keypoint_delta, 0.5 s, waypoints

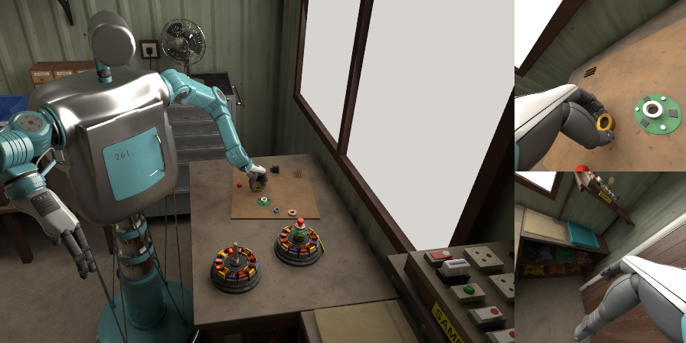R -344 523 513, 0 100 0, 79 0 -62, 96, tips 15 -12 123, 21 106 124, 4 106 125. L 23 936 1337, 1 100 0, -74 1 -67, 29, tips 15 -25 124, 24 -69 125, 6 -68 125. Base. Camera 960, 1 54 84, 100 -2 0

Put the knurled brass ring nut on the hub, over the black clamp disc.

L493466450508501514492501487t501484496i499509498m500508498 B500500500
